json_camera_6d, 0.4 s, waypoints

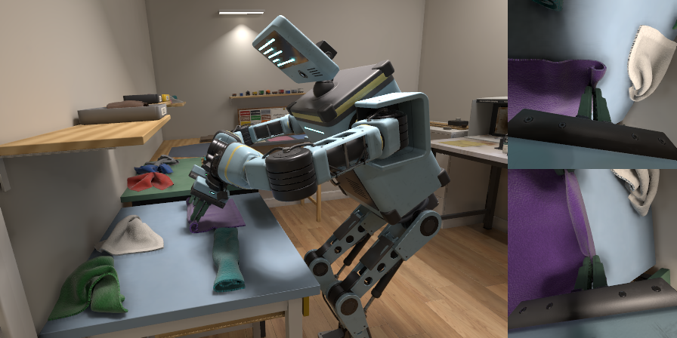R -219 116 1066, -44 89 -9, -85 -45 -28, 5. L -183 152 925, -51 83 22, -85 -45 -28, 5. Base. Camera 1162, -5 -97 -25
{"right": {"position": [-0.219, 0.116, 1.066], "rotation": [0.294, 0.049, -0.954, -0.846, -0.451, -0.284], "gripper": 0.005}, "left": {"position": [-0.183, 0.152, 0.925], "rotation": [0.137, 0.327, -0.935, -0.848, -0.449, -0.281], "gripper": 0.005}, "base": [0.000, 0.000, 0.000]}

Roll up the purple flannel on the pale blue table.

{"right": {"position": [-0.212, 0.121, 1.069], "rotation": [0.316, 0.061, -0.947, -0.783, -0.547, -0.296], "gripper": 0.006}, "left": {"position": [-0.176, 0.157, 0.928], "rotation": [0.125, 0.321, -0.939, -0.781, -0.552, -0.293], "gripper": 0.007}, "base": [0.000, 0.000, 0.000]}
